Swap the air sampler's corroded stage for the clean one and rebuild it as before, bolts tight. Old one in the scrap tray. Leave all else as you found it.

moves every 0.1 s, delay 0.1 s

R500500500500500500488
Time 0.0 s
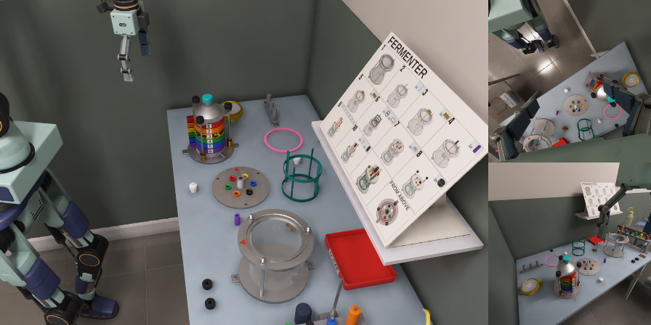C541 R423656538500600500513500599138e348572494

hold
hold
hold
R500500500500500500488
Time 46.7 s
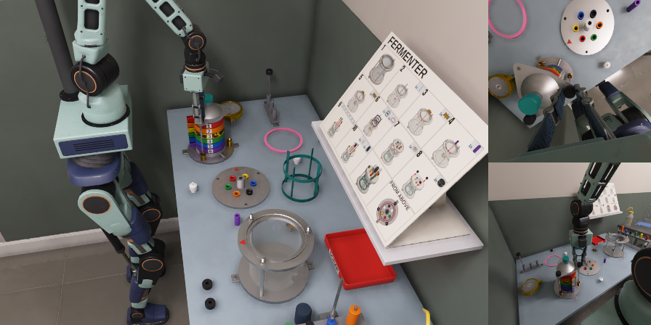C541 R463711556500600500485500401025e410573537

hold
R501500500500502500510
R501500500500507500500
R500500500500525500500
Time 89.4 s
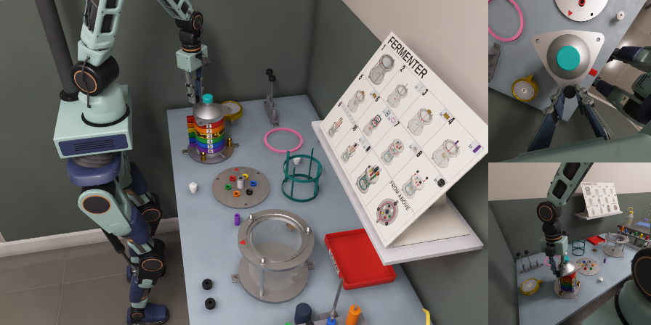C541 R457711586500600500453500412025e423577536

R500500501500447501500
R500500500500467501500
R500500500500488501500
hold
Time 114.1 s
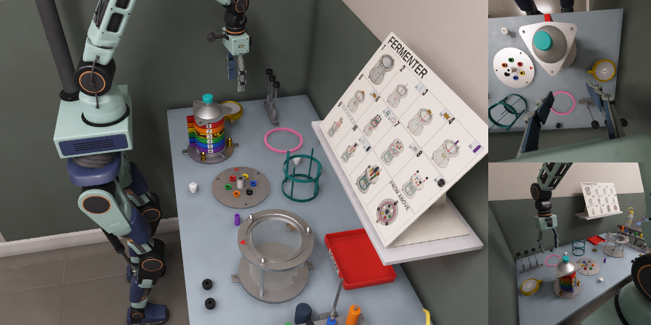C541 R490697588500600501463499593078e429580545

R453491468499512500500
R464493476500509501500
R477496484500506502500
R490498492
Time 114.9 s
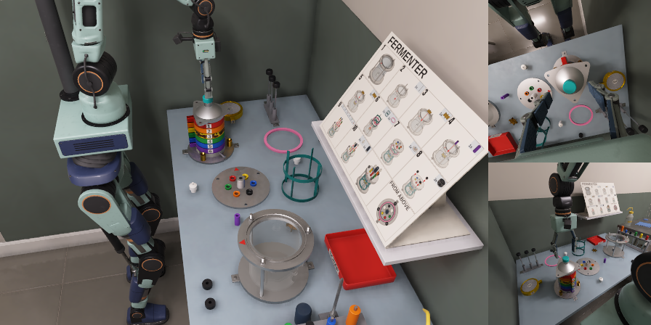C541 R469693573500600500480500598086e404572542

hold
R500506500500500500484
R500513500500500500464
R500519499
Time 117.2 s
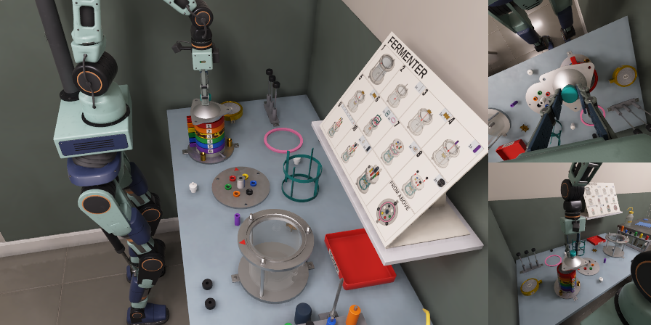C541 R468696560500600501495499600034e401571541

R497511443499520501500
R499523445499520500500
R500530448499519500500
R500533450498516500500
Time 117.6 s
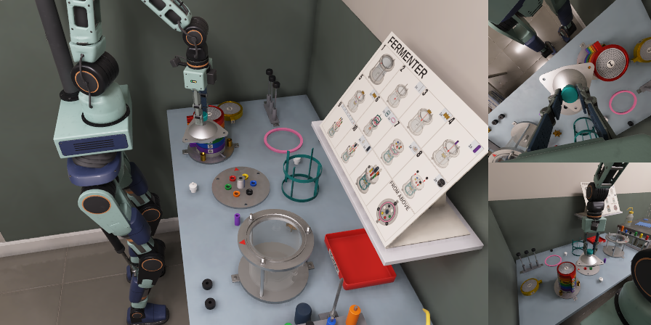C541 R467700536499600501525499597034e402571538

R500533450498513500500
R500533449499509500500e532511473
R500532449499506500500
R500532449499504500500
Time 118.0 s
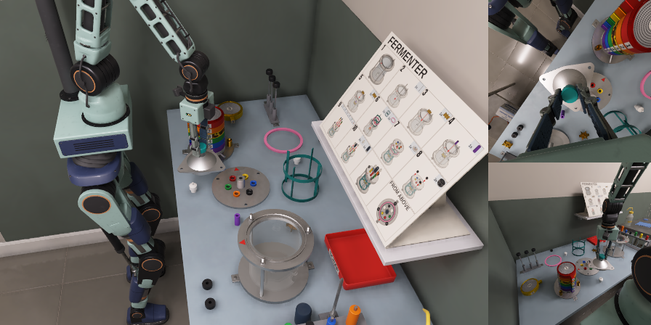C541 R467714514499600501544500590034e416575529

R500531450
R499531449
R499529451
R500523462
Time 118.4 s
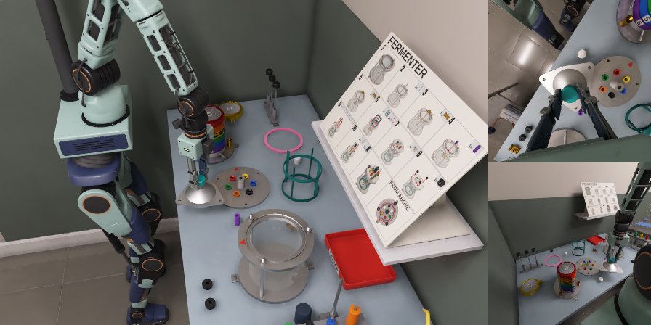C541 R467728492499600501548500588034e428583513

R500515475
R500507488
hold
hold
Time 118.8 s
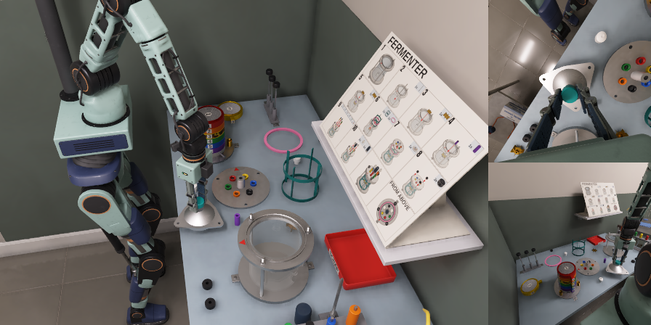C541 R467736480499600500547500588034e432589504

hold
hold
R500507500
R501514500
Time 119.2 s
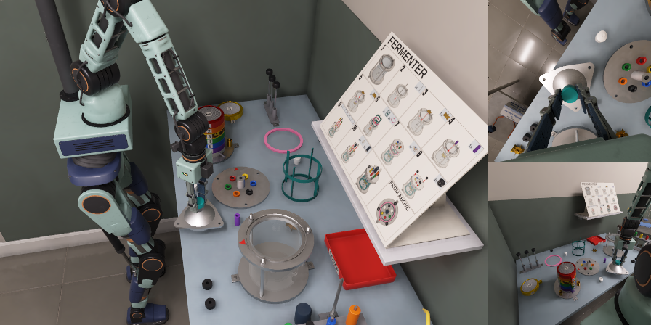C541 R467736480499600500547500588034e432589504

R501516500
R500514500
R500511500
R500508500
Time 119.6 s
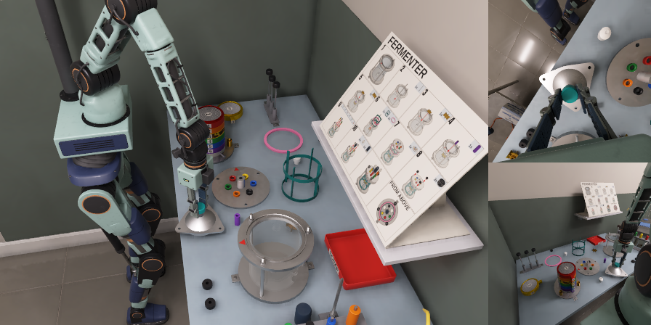C541 R467742480499600500547500588034e436593501

R500504500
hold
hold
R500501500500500500514
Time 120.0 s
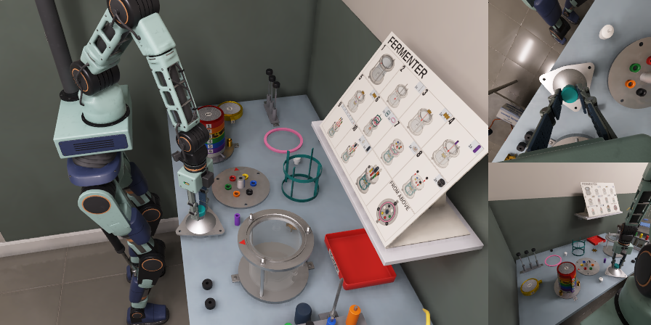C541 R467745480499600500547500588034e437595500

hold
hold
hold
hold
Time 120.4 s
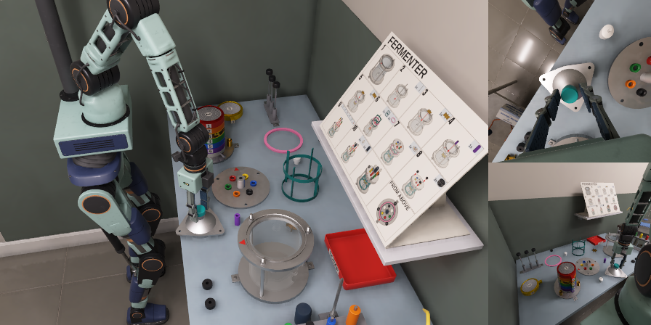C541 R467745480500600501547500588048e437595500

hold
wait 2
R500490500
R500480503500498500521
R499475512500490500500
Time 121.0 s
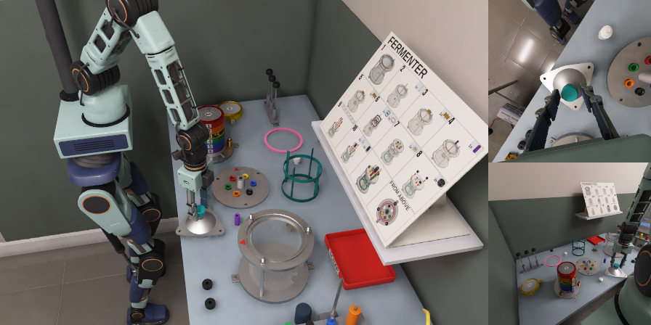C541 R467742480499600500547500588048e436594501

R499475522500483500540
R500476530500478500540
R499478537500477500540
R500479546500480500540
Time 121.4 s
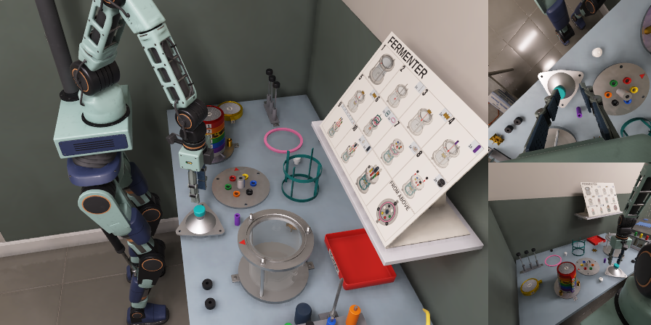C541 R467731490500600500522500598048e429585509

R501480552501484500540
R501482555501487501540
R501484556501490501540
R502484556501492500537
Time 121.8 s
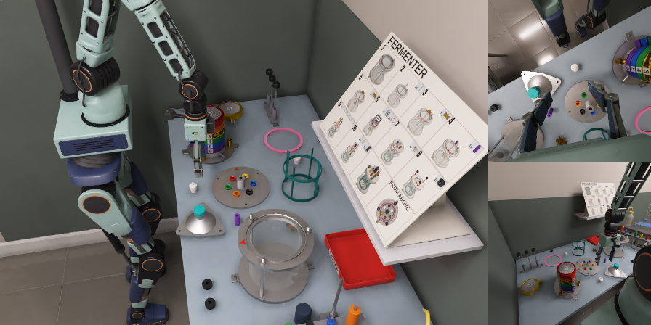C541 R466723513500600499499501600093e422578522

R502484556501492500530
R502485556501492500500
R502488557501493500506
R503490557501495500500
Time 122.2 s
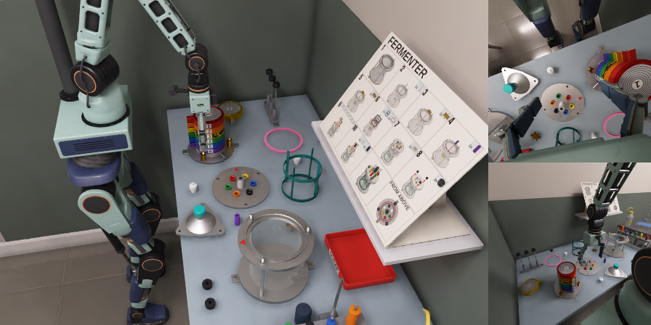C541 R467716537500600499487501599132e416575533

R503492557501496500500
R504495558501497500500
R504498555501498500500
R503500543e514504507
